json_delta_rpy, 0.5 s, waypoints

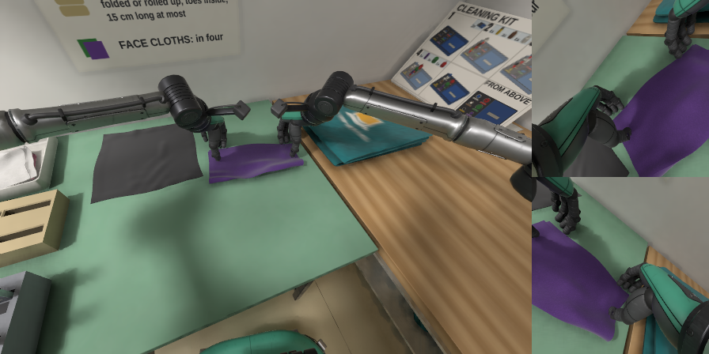R 603 -166 817, -7 4 -100, 98 19 -6, 45, tips 15 18 125, 21 78 125, 4 79 125, -13 78 122, -28 80 109. L 612 23 817, -6 -3 -100, -97 22 6, 40, tips 16 -22 124, 21 -76 125, 4 -79 125, -13 -78 122, -27 -79 109. Base. Head -10 38. Camera 175 -15 1215, 63 -14 -77, -17 -98 4

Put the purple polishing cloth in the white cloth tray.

{"right": {"position": {"x": -5.5, "y": -1.4, "z": -0.8}, "rotation": {"roll": -0.4, "pitch": 1.1, "yaw": 0.0}, "grip": 0.14, "thumb": {"thumb_x": 1.2, "thumb_y": 19.9, "thumb_z": -3.6}, "index": {"index_x": 0.0, "index_y": -13.1, "index_z": -1.5}, "middle": {"middle_x": 0.0, "middle_y": -10.3, "middle_z": -1.2}, "ring": {"ring_x": 0.0, "ring_y": -9.8, "ring_z": 0.0}, "little": {"little_x": -0.1, "little_y": -10.3, "little_z": 0.0}}, "left": {"position": {"x": -5.9, "y": 1.2, "z": -1.1}, "rotation": {"roll": -0.1, "pitch": 0.9, "yaw": 0.0}, "grip": 0.25, "thumb": {"thumb_x": -0.4, "thumb_y": -6.1, "thumb_z": -0.9}, "index": {"index_x": 0.0, "index_y": 7.2, "index_z": -1.1}, "middle": {"middle_x": 0.0, "middle_y": 7.8, "middle_z": -0.9}, "ring": {"ring_x": 0.0, "ring_y": 9.0, "ring_z": 0.0}, "little": {"little_x": 0.0, "little_y": 8.7, "little_z": 0.0}}, "head": {"pan": -0.1, "tilt": 0.0}}
